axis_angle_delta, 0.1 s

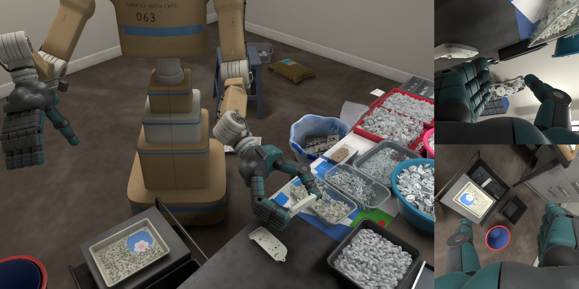R 644 -252 873, 43 22 -87, 89 -26 37, 156, tips 0 -96 181, 43 93 184, 14 93 184, -14 93 184, -43 93 184. L 811 385 822, 75 58 -32, -50 82 30, 79, tips 0 55 180, 43 -51 184, 14 -51 184, -14 -51 184, -43 -51 184. Camera 1357 188 1457, -78 1 -63, 1 100 0

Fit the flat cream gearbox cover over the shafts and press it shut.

right position: 0.0 0.0 0.0; rotation: -0.92 -0.29 0.25 0.1; thumb: 0.0 0.0 0.0; index: 0.0 0.0 0.0; middle: 0.0 0.0 0.0; ring: 0.0 0.0 0.0; little: 0.0 0.0 0.0
left position: 0.0 0.0 -0.2; rotation: 0.46 -0.87 -0.14 3.2; gripper: 6.4; thumb: 0.0 -1.3 -0.1; index: 0.0 0.5 0.0; middle: 0.0 0.5 0.0; ring: 0.0 0.5 -0.1; little: 0.0 0.5 -0.1
